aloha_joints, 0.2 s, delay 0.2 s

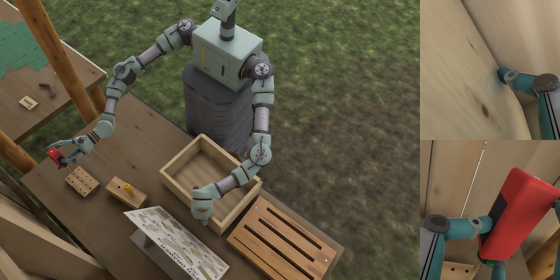R joints 70 26 -93 53 -21 -44 -130, 840 -265 953, 100 -8 -3, -8 -99 -13, 79, tips 0 -4 136, 60 43 148, -46 45 150. L joints 71 38 -76 60 107 -101 50, 602 344 809, 0 0 -100, -100 4 0, 7, tips 0 17 146, 5 -7 142, -4 -7 142. Torso joints 352. Base. Camera 911 605 2141, -41 -31 -86, -63 78 2
[1.234, 0.657, -1.324, 1.045, 1.871, -1.764, 0.874, 0.05, 0.000, 0.017, 0.146, 0.005, -0.007, 0.142, -0.004, -0.007, 0.142, 1.227, 0.448, -1.622, 0.926, -0.360, -0.763, -2.276, 0.56, 0.000, -0.004, 0.136, 0.060, 0.043, 0.148, -0.046, 0.045, 0.150, 0.352, 0.000, 0.000, 0.000]

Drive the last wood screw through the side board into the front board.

[1.212, 0.641, -1.329, 1.033, 1.847, -1.734, 0.868, 0.35, 0.000, -0.028, 0.108, -0.030, 0.018, 0.094, 0.032, 0.018, 0.093, 1.221, 0.435, -1.623, 0.898, -0.381, -0.749, -2.258, 0.45, 0.000, 0.023, 0.109, 0.039, 0.016, 0.152, -0.026, 0.010, 0.150, 0.351, 0.000, 0.000, 0.001]
